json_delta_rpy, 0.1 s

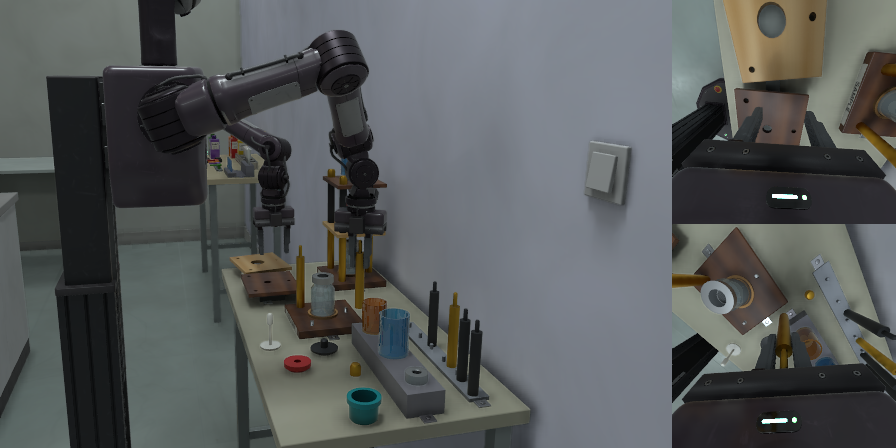R 474 -47 182, 0 -1 -100, 86 -51 0, 20. L 342 346 112, 0 0 -100, 100 1 0, 61. Base. Camera 56 -1367 602, 26 94 -23, 97 -26 1

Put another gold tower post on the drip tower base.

{"right": {"position": {"x": -11.8, "y": 4.4, "z": -1.1}, "rotation": {"roll": 0.0, "pitch": -0.1, "yaw": 11.2}, "grip": 0.13}}
